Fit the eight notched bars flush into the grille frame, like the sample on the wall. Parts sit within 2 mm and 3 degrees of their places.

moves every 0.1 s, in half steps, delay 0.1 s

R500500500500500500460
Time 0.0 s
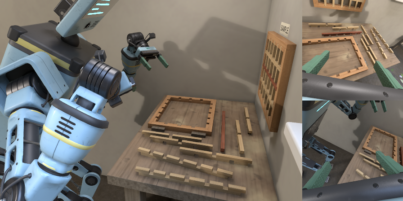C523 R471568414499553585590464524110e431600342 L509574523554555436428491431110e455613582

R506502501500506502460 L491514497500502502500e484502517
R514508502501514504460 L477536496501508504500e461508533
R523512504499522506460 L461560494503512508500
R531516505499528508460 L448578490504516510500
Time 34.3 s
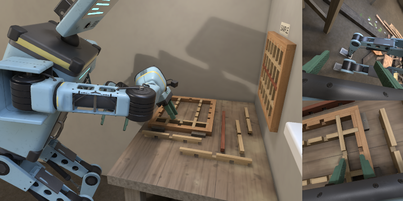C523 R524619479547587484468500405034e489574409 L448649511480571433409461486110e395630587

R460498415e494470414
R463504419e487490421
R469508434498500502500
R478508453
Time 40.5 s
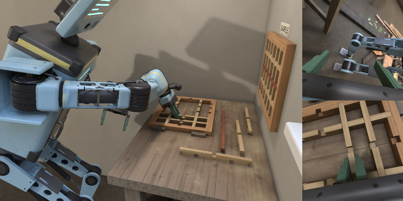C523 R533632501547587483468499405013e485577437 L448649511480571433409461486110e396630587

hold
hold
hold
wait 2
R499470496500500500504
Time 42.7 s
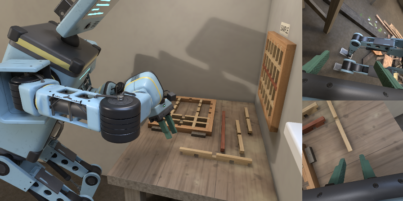C523 R517616431540588474446500416034e478566370 L448649511480571433409461486110e395630587

R480502400500510502500
R480502400500510502500e432492428
R478502398500510500500e424488429
R478502398500510500500
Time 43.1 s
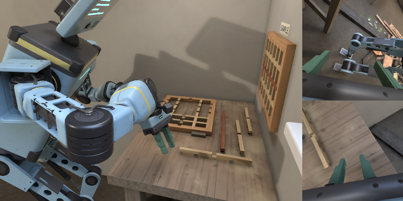C523 R513617408537589472440499420034e464565352 L448649511480571433409461486110e395630587

R480502400500510502500
R480502400500510502500
R480502398500510500500
R480502398500510500500
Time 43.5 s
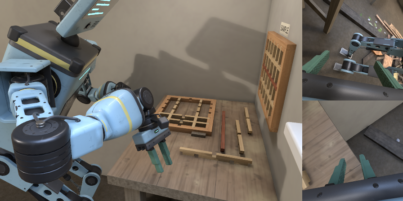C523 R507617382534589469433499426034e440565336 L448649511480571433409461486110e395630587

R478502400500510502500
R478502402500508502500
R481500408500508500500
R486500425500508500500
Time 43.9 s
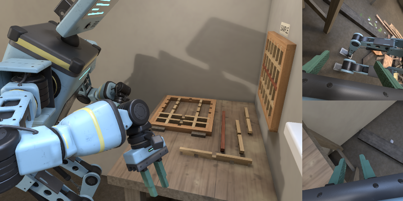C523 R503617363531589468429499430034e426564332 L448649511480571433409461486110e395630587

R489502447500506500500
R496500472
hold
hold
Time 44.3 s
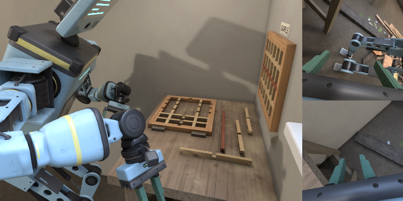C523 R500618350530589467426499433034e417563330 L448649511480571433409461486110e395630587

R500500502
hold
hold
B500500504
B501501514
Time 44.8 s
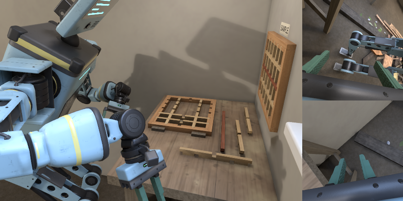C523 R500617350530589466426499433034e418563330 L448649511480571433409461486110e395630587

B502502529
B504502543
B505503555
B505503564
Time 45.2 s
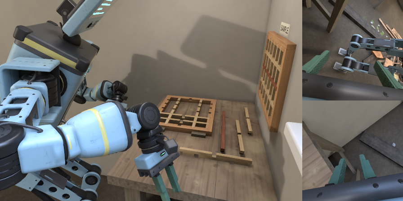C523 R513617363533589470433499426034e430563334 L445649518487571431411461477110e387630588

B505503569
B505504570
B505504568
B505503562
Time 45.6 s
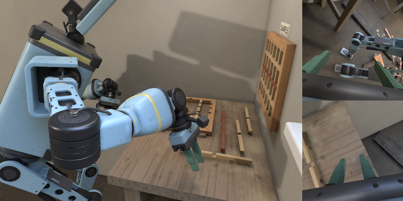C523 R537618394539589477450499413034e461563347 L437649531502571430418461458110e366630587

B504503553
B503502541
B502501528
B501501513
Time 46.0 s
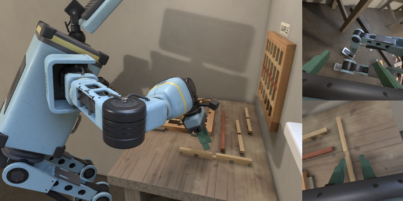C523 R549617419541589483464499407034e483563363 L430649539512571431425461446110e350630583

hold
hold
hold
hold
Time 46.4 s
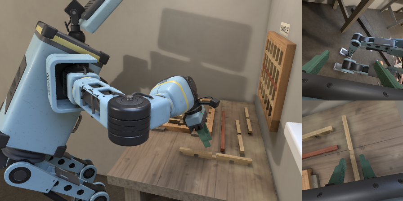C523 R549617421542589484465499406034e486563365 L429649540513571431426461446110e348630583

hold
R500520502
R501542504
R501548506
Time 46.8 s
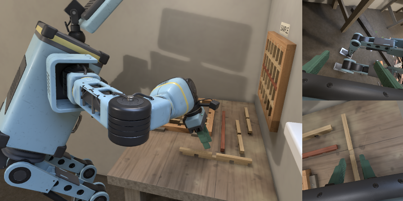C523 R550622422542589484465499406034e486564366 L429649540513571431426461446110e348630583

R501546504500500498500
R500540500
R500532500
R500518500
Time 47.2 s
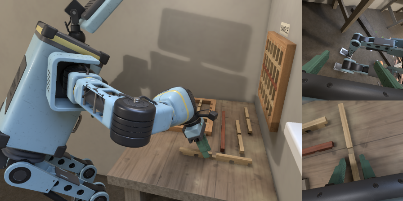C523 R550630422543589483465499406034e488565367 L429649540513571431426461446110e348630583

hold
hold
R500500500500500500466
hold
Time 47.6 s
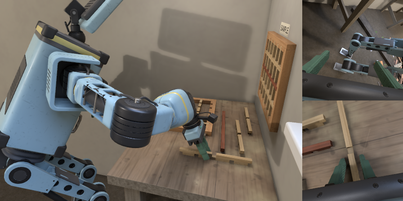C523 R550632422543589484465499406034e488566367 L429649540513571431426461446110e348630583

hold
hold
hold
hold
R498470502
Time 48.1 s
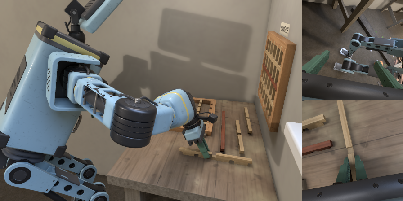C523 R550632422543589484465499406013e488566367 L429649540513571431426461446110e348630583

R498442511
R495440541
R492454576
R489472595
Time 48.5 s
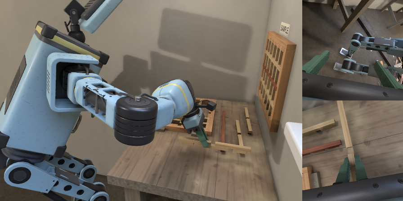C523 R549621428543589484465500406013e489565368 L429649540513571431426461446110e348630583

R488488599500498500500e568502570
R488498601e565504575
R488498601e562508583
R486502602e557510588
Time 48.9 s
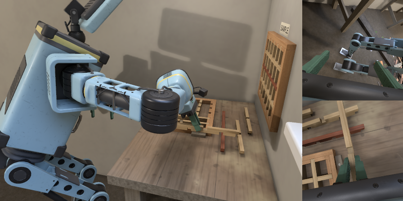C523 R546618451543589484466500406013e504566383 L429649540513572431426461446110e348630583

R488500601e551508591
R486500603500498500500
R486500602
R488500601
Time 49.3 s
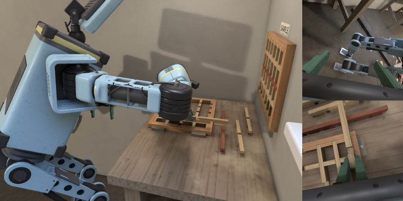C523 R543619474542589484467499406013e515568403 L429649540513571431426461446110e348630583

R488500603
R488500603e517500603
R488502601
R487508597
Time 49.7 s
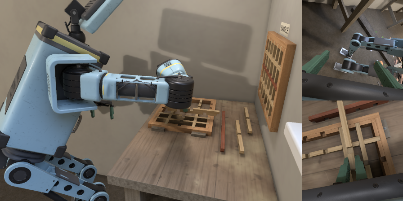C523 R541619497542589484467499406013e521570426 L429649540513572431426461446110e348630583

R488514591502498500500
R491520570
R493524544
R497516519
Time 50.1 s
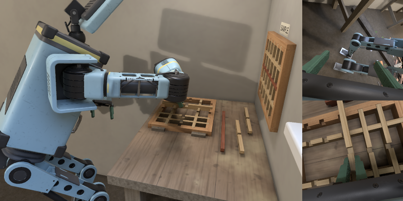C523 R538622515542589485467499406013e520572445 L429649540513571431426461446110e348630583

hold
R500500500
hold
R500500502
R501502504
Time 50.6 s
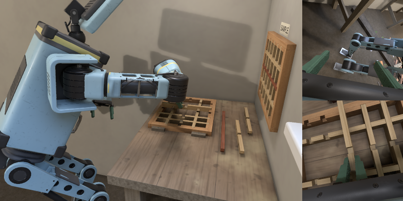C523 R538624516542589485467500406013e520573447 L429649540513571431426461446110e348630583

R501504506
R501506504
R500510500
R500510498
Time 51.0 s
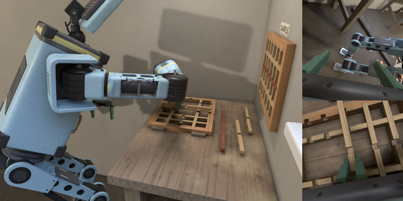C523 R538625517542589485467500405013e519573448 L429649540513571431426461446110e348630583

R496508501
R494506503
R498506500
R500508500
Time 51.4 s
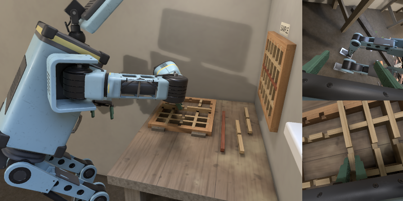C523 R538626517542589485467500406013e519574449 L429649540513571431426461446110e348630583

R500512500498500498500
R500514500
R500510498
R497506494
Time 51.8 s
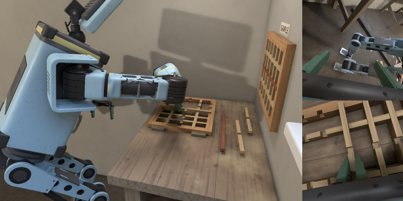C523 R538629517543589484467499406013e519575449 L429649540513571431426461446110e348630583

R497504494
R500508498
R500512500
R500514500
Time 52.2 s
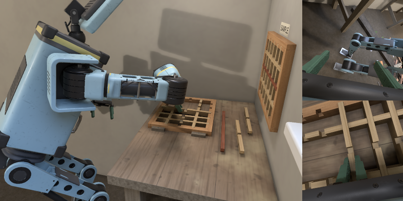C523 R538630516543589485468499405013e519576448 L429649540513571431426461446110e348630583

R500514500
R500510500
hold
hold
R500502500500500502517
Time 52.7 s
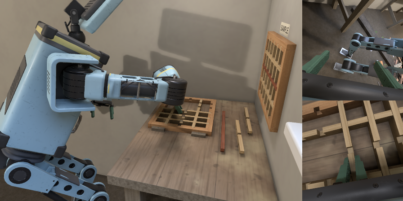C523 R538632516544588484467499405013e519577449 L429649540513571431426461446110e348630583

hold
hold
hold
R500498500
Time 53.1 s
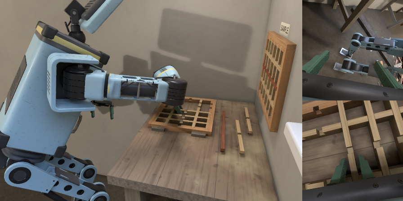C523 R538632516543589484467499405030e519577449 L429649540513571431426461446110e348630583

hold
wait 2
R502470498500498500504
R507444491500496500500e508464485
R519444477502484500500
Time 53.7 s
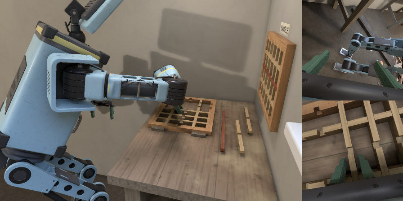C523 R538630516543589484468499405034e519576448 L429649540513571431426461446110e348630583

R529460465502470500500
R534474458502464498500
R534480458502464498500
R537486454502464498500
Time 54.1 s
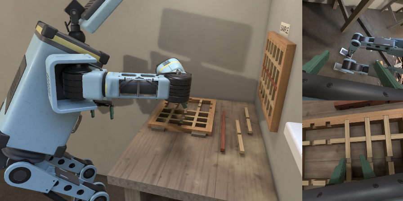C523 R544619508546589496490501400034e521569432 L429649540513571431426461446110e348630583

R542492447502464498500
R543498442502464498500
R541502443502464498500
R540502445500464498500
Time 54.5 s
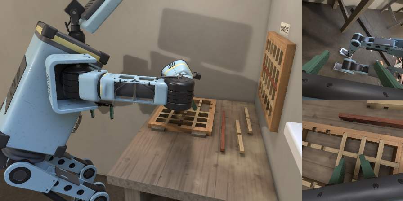C523 R554618496547588510518502402034e518568412 L429649540513571431426461446110e348630583

R540502445500462498500
R540502447502462498500e475490433
R540502447502464500500
R538502447502464498500
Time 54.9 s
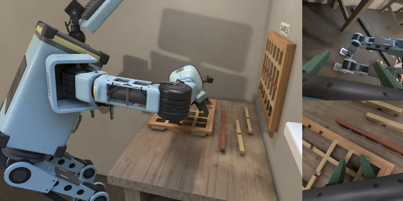C523 R562618485544587522542502409034e514567400 L429649540513571431426461446110e348630583

R538502445502464498500
R540502445502464498500
R540502447502464498500
R538502445502464498500
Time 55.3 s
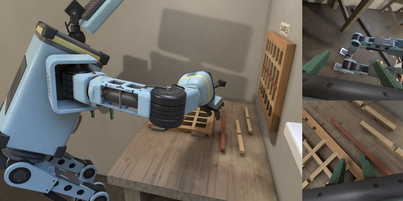C523 R570619473537586535565502424034e509567389 L429649540513571431426461446110e348630583

R538502445502464498500
R538502445500462498500
R538502445499462496500
R536504446501464496500
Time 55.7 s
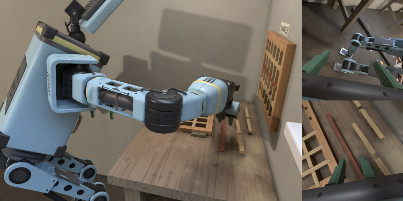C523 R578619461527585545583502445034e506568386 L429649540513571431426461446110e348630583

R534502448502466498500
R528502459500472498500
R520500472500480498500
R510502486500488500500
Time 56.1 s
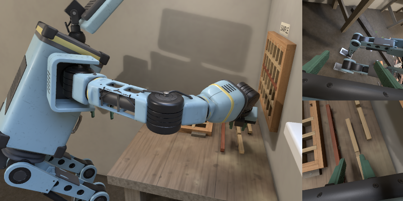C523 R586619450517584551594501467034e507569388 L429649540513571431426461446110e348630583

hold
hold
R500500500
R500504500
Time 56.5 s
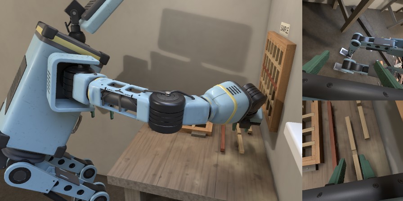C523 R587620448514584552596501472034e508570390 L429649540513571431426461446110e348630583

R506526499500502498500e503502504
R510548500
R508552501500500498500
R502548502
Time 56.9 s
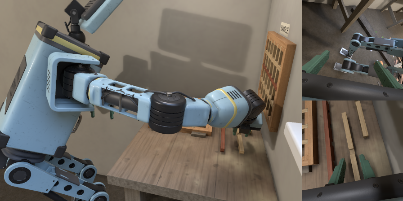C523 R588627448515584552596500472034e509571391 L429649540513571431426461446110e348630583

R500526500
R500508500
R500500500
R500500500500500500466
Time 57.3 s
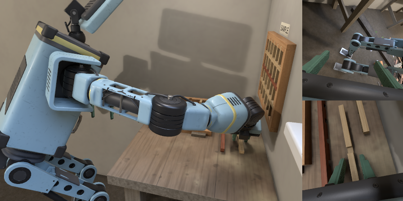C523 R588632448515584552596500472034e509574392 L429649540513571431426461446110e348630583

hold
hold
hold
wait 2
R498468502
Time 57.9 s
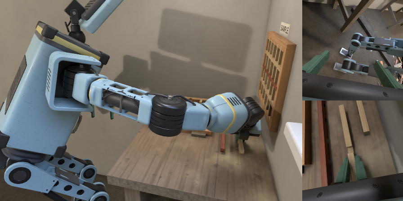C523 R588632448515584552596500472013e509574392 L429649540513571431426461446110e348630583

R495440509500504500500
R488442526500516500500
R479460544500530500500
R469474558502536500500
